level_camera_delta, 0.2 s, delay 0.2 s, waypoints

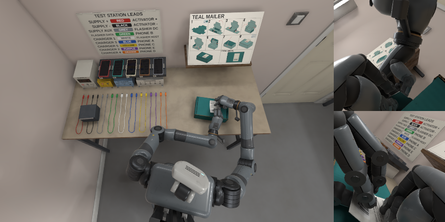R 321 1036 510, -39 88 28, -74 -48 48, 0, tips 23 44 81, 24 47 124, 6 44 75, -13 40 67. L 321 1024 437, 16 42 89, -21 90 -39, 5, tips 17 -41 123, 25 -61 127, 6 -66 126, -14 -61 120. Base. Camera 1940, -3 91 41, 100 3 0

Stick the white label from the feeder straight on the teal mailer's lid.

R500505500500501500500t500500499i500497499m500500500r500500501 L500500500500501500501t500499500i500499501m500495499r500494500 B500500500
